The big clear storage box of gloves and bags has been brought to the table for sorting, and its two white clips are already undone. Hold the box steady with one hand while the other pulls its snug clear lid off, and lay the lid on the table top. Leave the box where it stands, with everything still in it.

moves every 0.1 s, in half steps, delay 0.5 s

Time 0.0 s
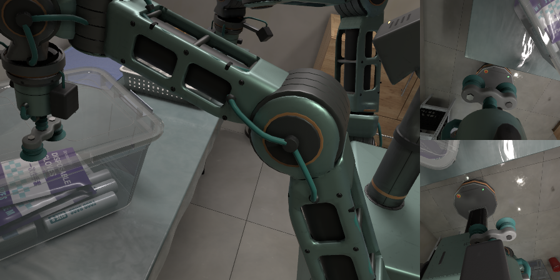C535 R522603462499600500524500597040e591551473 L456588359499600500524501597040e533556340

hold
R497500499500504500500 L503508505506498501500
R489502497500508500500 L507520512511496503500
R482504494500514500500e490496487 L511536519519492505500
R476506491500520500500e489494478 L514548527526490505500
R473508491500522500500e485494479 L520554532532488506500
R470508490500524500500e479498485 L522558536533486508500
R469508491500526500500e477500489 L520560537536486509500
R470510493500526500500e476502487 L521560539536486509500
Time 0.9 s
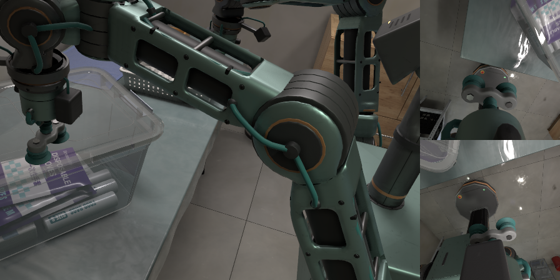C535 R519604461499600500529500596040e589551472 L458593362497600507521494598040e533554333

R470510493500526500500e477502489 L520560540536486509500
R470508493501526502500 L520560540537486508500
R470508493501526502500 L521560541537486508500
R470510493500524500500 L520562540537486508500
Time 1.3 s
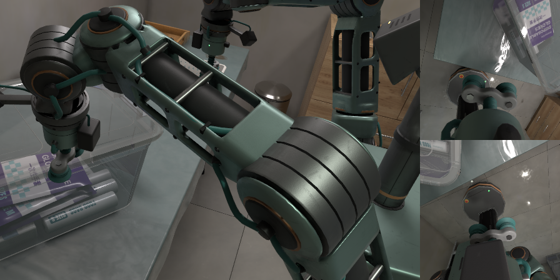C535 R513605459500600500546500589040e585550468 L462605369490595530513472595040e527557306

R470512493500524500500 L521564541537486508500
R470510490500526500500 L521564541536488506500
R471510492500526500500e476506487 L519562542535488507500
R470510493500524500500e477506486 L519564542536486509500
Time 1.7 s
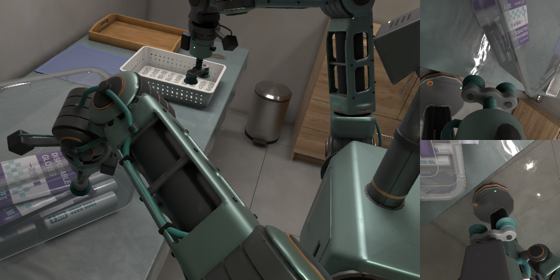C535 R507607458499600501562500578040e579551466 L466618378480584551506449586040e519569287

R470512493501524502500e475508490 L520564544537486508500
R471512492500526500500 L518562545536488506500
R471512492500526500500 L518562545535488507500
R470514493500524500500 L518562545536486509500
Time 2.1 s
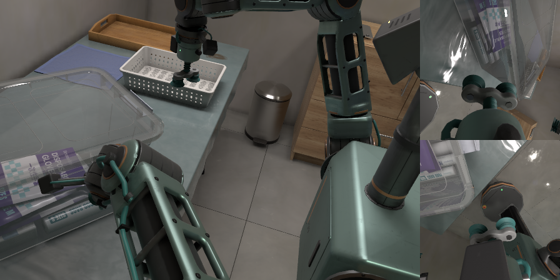C535 R500610456500600500575500566040e572552464 L470631386470567568502429570040e513580280

R472514493501524502500 L517562546536486509500
R472514493500526500500e478510490 L515560547536486509500
R471514492500526500500e478510488 L516556549536488509500
R471516492500526500500e474514492 L515556552536486509500
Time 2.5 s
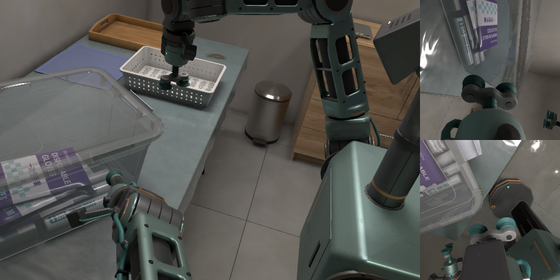C535 R494612454500600500586500550040e566555461 L474643396460545580501413549040e503593281

R474518492500524500500e473516498 L512554554536486509500
R475520494500524500500e474518500 L510554555536486509500
R476522496501522502500e474518500 L507548554536486509500
R478524495501520502500e478516499 L506540555534486510500
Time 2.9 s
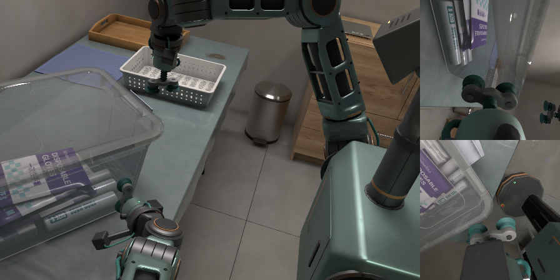C535 R488615452500600500594500533040e560557459 L478656406450521584502403526040e491615289

R482526494500514500500e486512499 L502528553526488508500
R486528497e491510505 L500516549516494507500
R493522497 L500506535508498505500
hold
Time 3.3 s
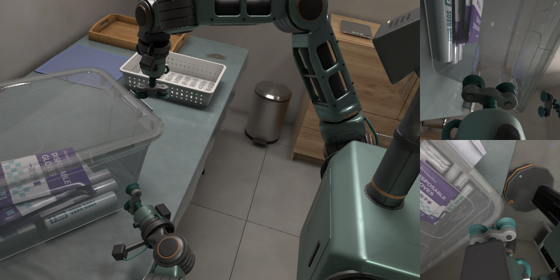C535 R482619451500600500599500516040e554561458 L480667418441498581505400501040e487650306

hold
hold
R500500500
R499504503 L497500507
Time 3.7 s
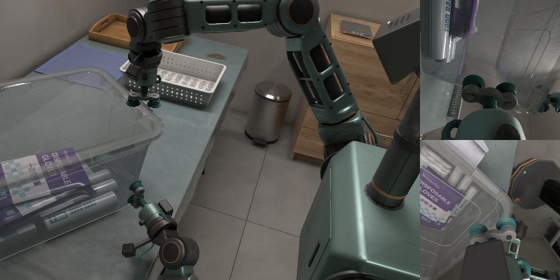C535 R479625450500600500599500510040e551563459 L480671427437486577509401489040e490663320

R498512504 L488496522
R497524507 L475492536
R497534507 L470490542
R497540507 L471492541
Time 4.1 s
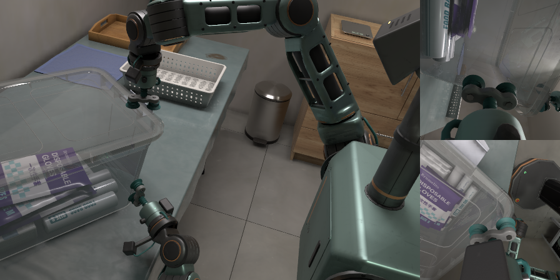C535 R479625450500600500599500510040e551563459 L480671428437485576510401489040e490664321

R498542504 L478494530
R499538503 L485496518
R500532500 L490496511
R500524500 L494498506500500500460
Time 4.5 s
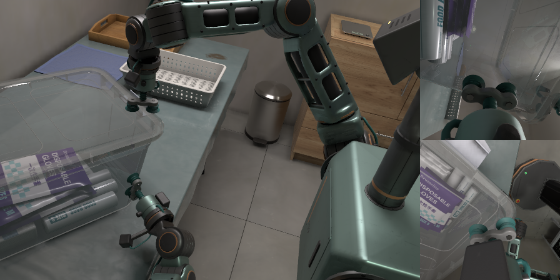C535 R479630451500600500599500510040e550565462 L476669434437485576510401489040e489661325

R501516502
R501512502
hold
hold
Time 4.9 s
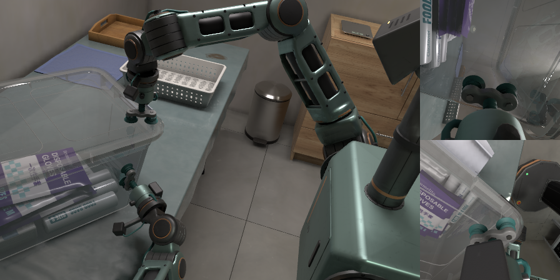C535 R478638452500600500599500510040e548568466 L472668439437485576510401489040e489659328

R501504502500500500460
hold
hold
hold
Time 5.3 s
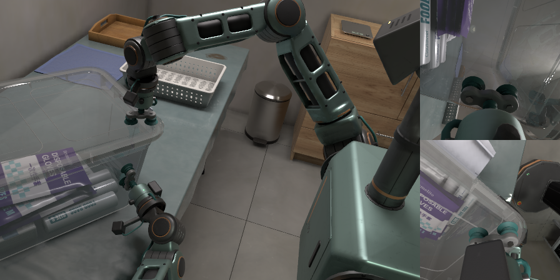C535 R478640452500600500599500510040e548569467 L472668439437485576510401489000e489659328

hold
hold
hold
hold
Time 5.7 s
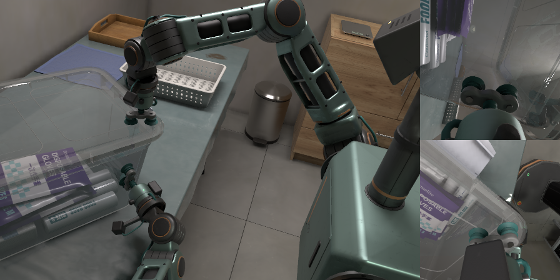C535 R478640452500600500599500510000e548569467 L472668439437485576510401489000e489659329

R501500502 L498506501
R501496502 L498512501
R501488502 L498518501
R501478502 L498524501
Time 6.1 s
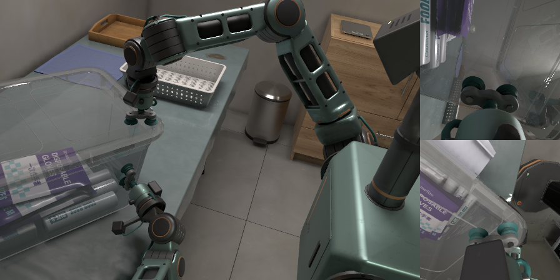C535 R478640452500600500599500510000e548569467 L472668439437485576510401489000e489659329

R501458502 L498528501
R500440500 L498530501
R497432502
R496420500499500506500
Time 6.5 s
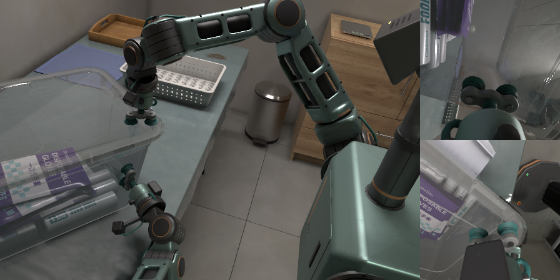C535 R478640452501600501599499510000e547569466 L472668439437485576510401489000e489659329

R502500499500500500500 L502502499
R504522500
L499492503
R498500504
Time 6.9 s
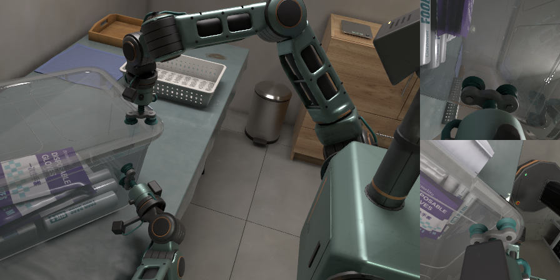C535 R478636452502600501599498511000e548567463 L472668440437485576509401488000e489659329

L506494501
L504494500
R500498500
hold
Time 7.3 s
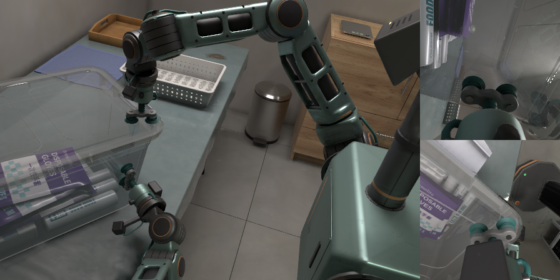C535 R478636452503600501599497511000e548567463 L472669439437486576510401490000e489659329

hold
hold
R503496498500500504500 L504506500504502500500
R503490498500502507500 L506516501
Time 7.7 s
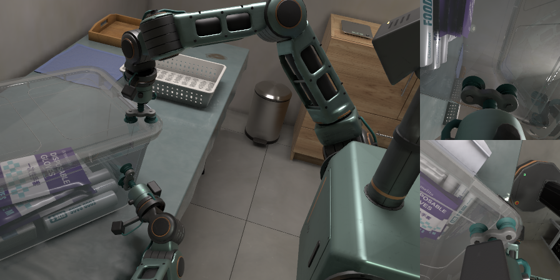C535 R478636452503600501599497511000e548567463 L472669439437486576510401490000e489659329

R502464499498502508500 L506518501502502496500
R498440501 L504522502502502496500
R496442500 L504522502
R493460500
R491476505499500514500 L501518502
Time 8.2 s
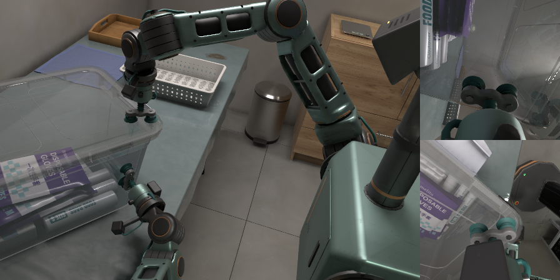C535 R479635451503600501599497510000e548567463 L472669439437484576511401489000e489660329

R490484506499500522500 L502512503
R491486505496500528500 L504506502
R493488504496500528500 L504500502
R495490503496500524500 L504496502
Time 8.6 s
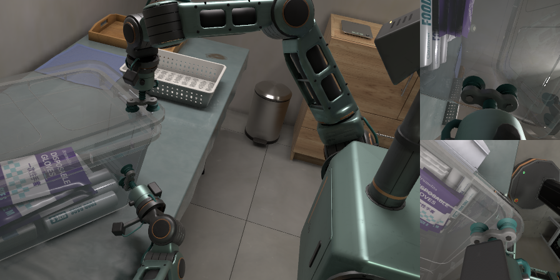C535 R478625451502600500599498510000e549563457 L472669439437484576511401488000e489660330

R497492499498502515500 L503494501
R500494500499502510500 L503492501
hold
R501496502
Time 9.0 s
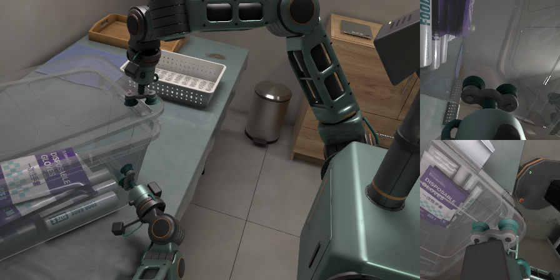C535 R477622451489599499599511510000e554562464 L472669439437485576511401489000e489659329

hold
R503496505500504507500
R514498519501512509500 L503494501
R528498539501520509500 L503492501505502497530
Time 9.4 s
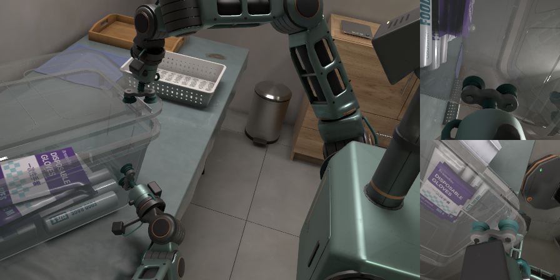C535 R476622451486599498598515511000e556562467 L472669439437485576510401489000e489659329

R546498563501526509500
R555496579500530507500 L504494502503502498500
R563496588501534506500
R566498589501534506500
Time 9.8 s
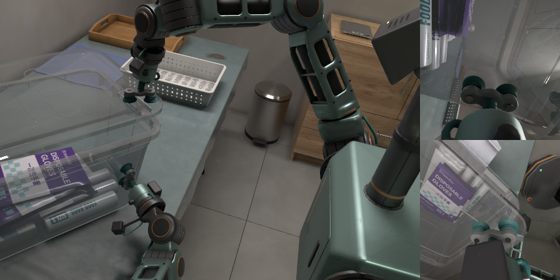C535 R478622454485599500599515505000e557562468 L472668439437485576510401489000e489659329

R565500591502534508500
R564500592502534508500 L500502500
R565498591501536506500 L506504494
R565498591503536505500e570504537 L513504483
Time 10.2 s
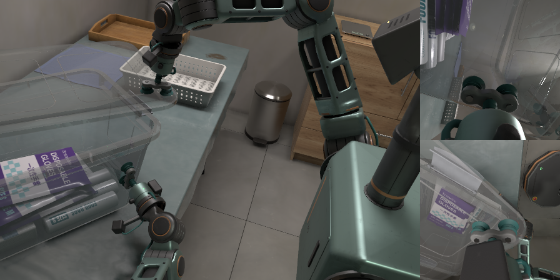C535 R490622470485599504597515483000e567561478 L472667440438484577509401487040e489658329

R565500591503534505500e570504530 L521504469
R566502589506534506500e569500521 L528506457
R566510589506536506500e566506523 L532506445
R564520585506534506500 L530504435
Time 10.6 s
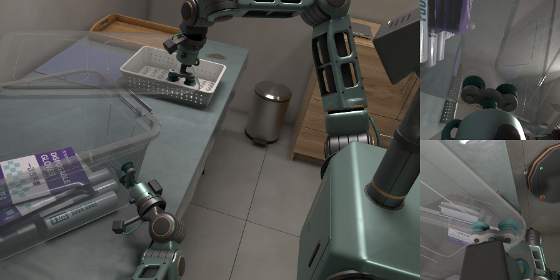C535 R502622488486599506591515462000e580563490 L473668439438484577509401487040e489659328

R559540577509532504500 L521500431
R551560565514528503500e542546554 L510496435
R535584537517516501500e528542546 L500494446
R518600510519504500500e510526527 L493492462
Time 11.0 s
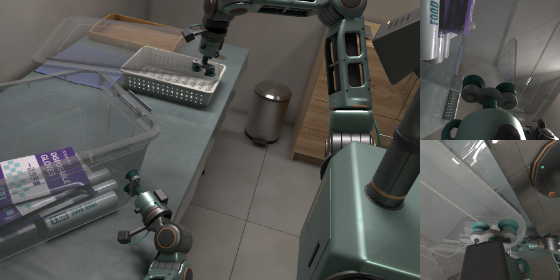C535 R516623507488599510578515439000e592563494 L478669430438485577509401487040e489661323

R503604486519498500500 L495494480
R497602472519500500500
R494596459517500501500
R492592449514500501500
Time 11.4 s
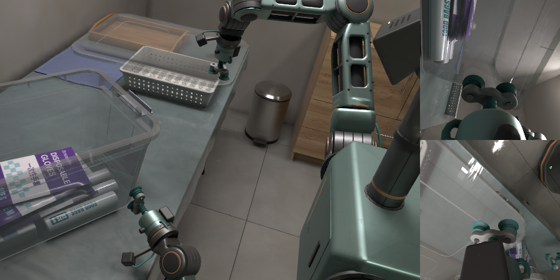C535 R527636520491598517565519426000e599571504 L481668417438485577509401487040e489661311

R490584441511500503500
R488578442
R490580452
R492584465
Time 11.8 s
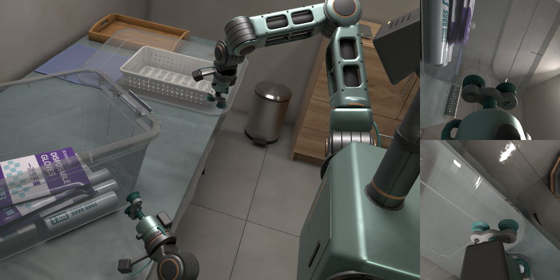C535 R526661514494596528566525429000e592575506 L480668414438485577509401487040e489659309

R494578475505500504500
R496566479
R498552485503500505500
R499542491501500506500e480530510
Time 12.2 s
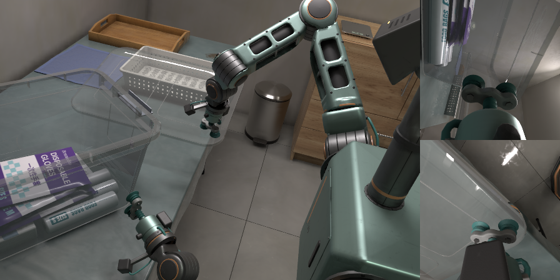C535 R524677503495595530566526430000e577579505 L480668414438484577509401487040e489660309

R500532496496502509500
R499524498492502510500
R500520500489502509500
R500518500490502506500
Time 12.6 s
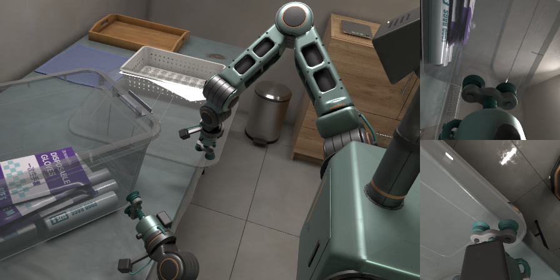C535 R522693498495596529567525430000e567586505 L480668414438484577509401487040e489660309

R500516500490504504500
R501512502491504501500
R501510502490504495500
R501510502485504488500
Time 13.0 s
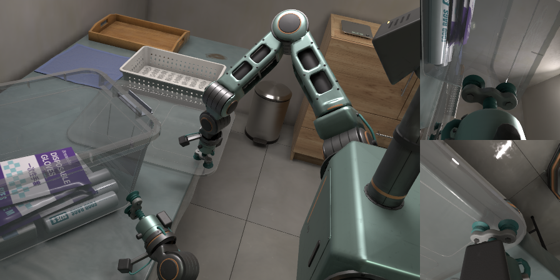C535 R522698498492598520567520428000e570592511 L480668414438484577509401487040e489660309

R501512502483504487500
R499512503484504489500
hold
hold
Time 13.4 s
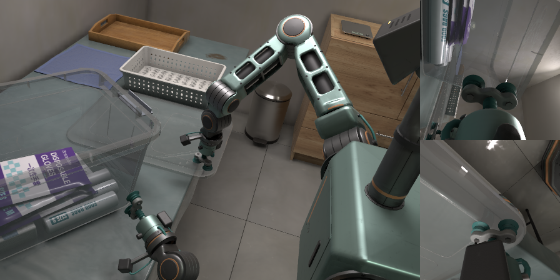C535 R522700498491599511566514426000e573595514 L480668414438484577509401487040e489660309

R499512503496502498500
hold
hold
hold
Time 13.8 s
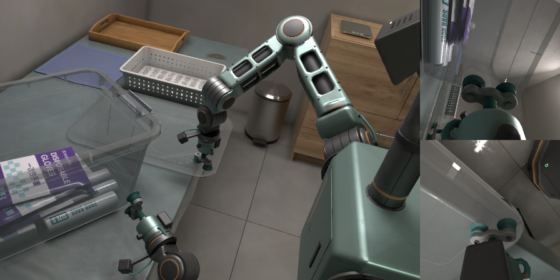C535 R522701498498600502567503425000e573596514 L480668414438484577509401487040e489660309

hold
L498502504
L496502505
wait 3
R499512503496502498530
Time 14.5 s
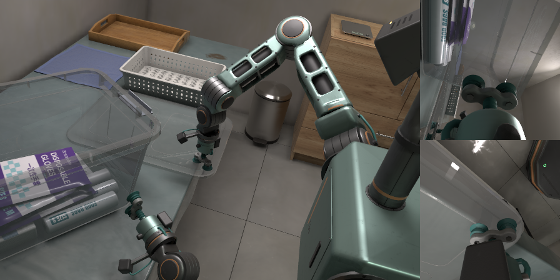C535 R522701498498600502567502425000e573596514 L480668414438484577509401487040e489660309

hold
hold
hold
R499506503
hold
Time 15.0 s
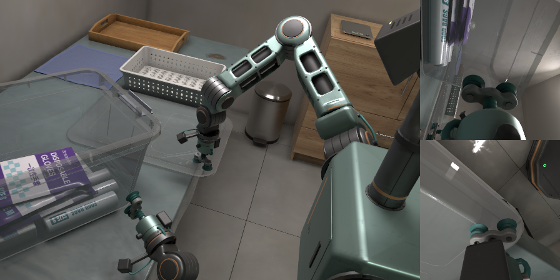C535 R522701498499600501567502425000e573596514 L480668414438484577509401487040e489659309

hold
hold
R500498500
R500490500
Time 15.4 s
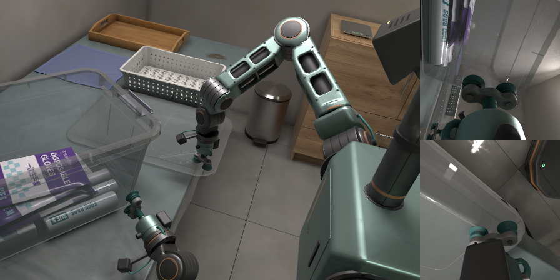C535 R522702498499600500566501425040e572597515 L480668415438484577509401487040e489659309

R500474500
R502456499
R507434496
R513414490
R520408483
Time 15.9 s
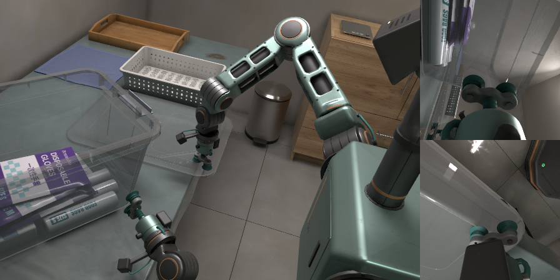C535 R522702498499600500566501425040e573596514 L480668415438484577509401487040e489659309

R527416479e552466494
R528430481
R525450483
R518468487
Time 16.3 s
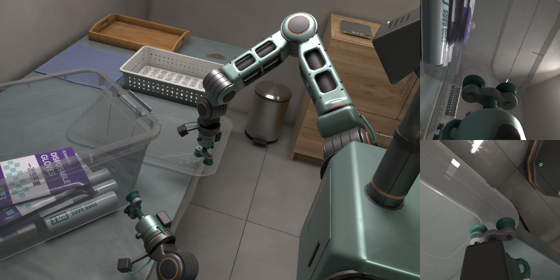C535 R523691498499600500566501425040e580589513 L480668415438484577509401487040e489659309

hold
R502498499
hold
hold
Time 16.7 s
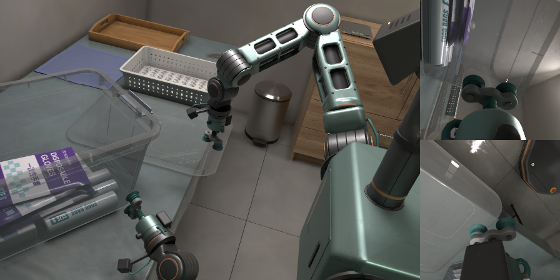C535 R529674494499600500566501425040e589583512 L480668415438484577509401487040e489660309

hold
hold
hold
hold
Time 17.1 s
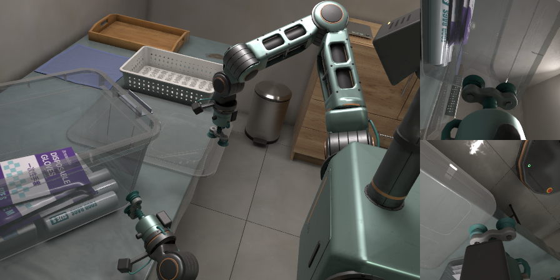C535 R530671492499600500566501425040e591582511 L480668415438484577509401487040e489660309

hold
hold
hold
hold
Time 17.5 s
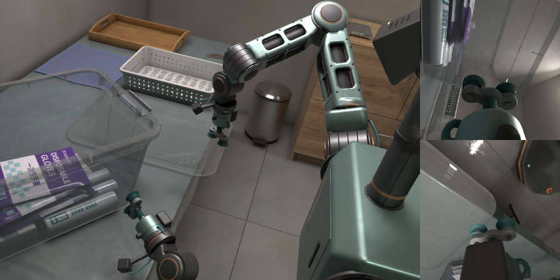C535 R531671492500600500566501425040e591582511 L480668415438484577509401487040e489660309

hold
hold
hold
hold
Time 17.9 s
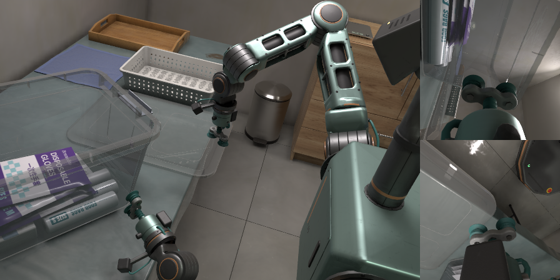C535 R530671492500600500566501425040e591582511 L480668415438484577509401487040e489660309

done
